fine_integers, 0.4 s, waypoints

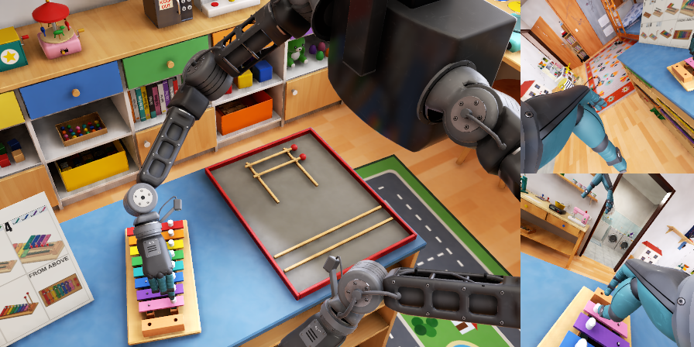R 539 -41 87, -1 28 -96, 25 93 27, 11, tips 15 28 124, 15 65 125, 7 43 74, -10 40 66. L 429 319 239, 0 0 -100, -100 0 0, 96, tips 15 12 123, 21 -106 124, 4 -106 125, -13 -107 122. Camera 716 664 1171, -36 -61 -71, -86 50 1
53941,-4066,8685,-3916,-30396,-4375,1134,1508,2811,12419,1523,6546,12505,664,4344,7370,-990,3990,6569,42865,31856,23881,22215,-22201,-12,9600,1506,1197,12309,2109,-10565,12424,396,-10618,12530,-1255,-10689,12154

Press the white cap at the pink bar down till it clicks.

54018,-4194,8615,-4004,-30321,-5320,1124,1507,2821,12419,1466,6579,12485,572,4300,7305,-990,3990,6579,42897,31851,23890,22217,-22208,-21,9600,1505,1196,12310,2111,-10563,12424,395,-10617,12530,-1256,-10689,12155
